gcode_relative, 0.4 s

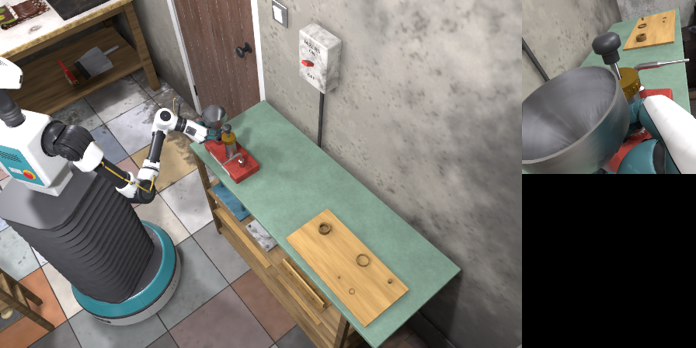R 426 -496 122, 68 -45 -58, -56 -83 -1, 22, tips 15 27 124, 24 63 126, 6 65 125, -10 43 56, -22 41 51. Base. Camera -665 -1152 1496, 54 24 -81, 31 -95 -7

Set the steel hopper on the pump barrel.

G91 G1 X-2.3 Y-0.9 Z-9.1 A0.6 B-3.1 C0.0 S6.8
